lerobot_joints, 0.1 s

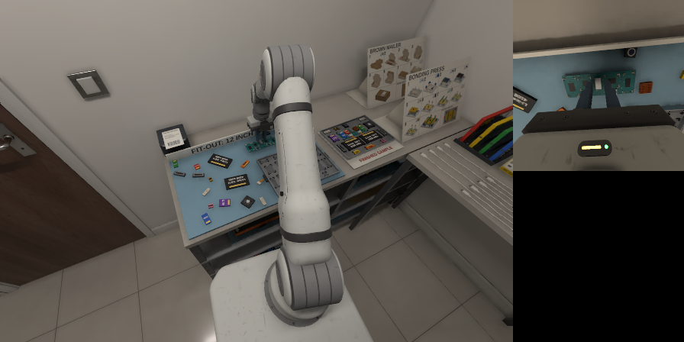R joints 9 46 86 0 48 -16, 665 -99 50, 0 0 -100, 13 -99 0, 22. Torso joints 492. Base. Head -17 52. Camera -4 128 697, 59 -18 -78, -29 -96 0
{"j1.pos": 9.2, "j2.pos": 45.8, "j3.pos": 86.3, "j4.pos": -0.3, "j5.pos": 47.8, "j6.pos": -16.3, "grip.pos": 20, "t1.pos": 491.6, "forward.pos": 0.0, "left.pos": 0.0, "turn_left.pos": 0.0, "pan.pos": -17.1, "tilt.pos": 51.5}

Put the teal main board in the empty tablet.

{"j1.pos": 9.2, "j2.pos": 46.6, "j3.pos": 86.9, "j4.pos": -0.4, "j5.pos": 46.2, "j6.pos": -16.2, "grip.pos": 20, "t1.pos": 491.7, "forward.pos": -0.3, "left.pos": 0.0, "turn_left.pos": 0.0, "pan.pos": -17.1, "tilt.pos": 51.5}
